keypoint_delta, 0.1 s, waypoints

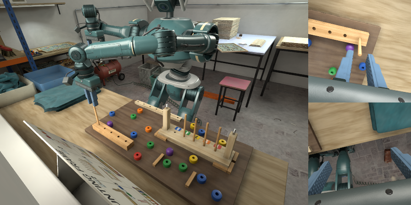R -330 248 968, 0 100 0, -79 0 61, 110. L -271 362 605, 0 100 0, -79 0 61, 25. Base. Camera 530, -1 52 85, 100 3 0

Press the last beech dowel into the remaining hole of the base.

R499500500 L500529501501499500501499499 B500500500
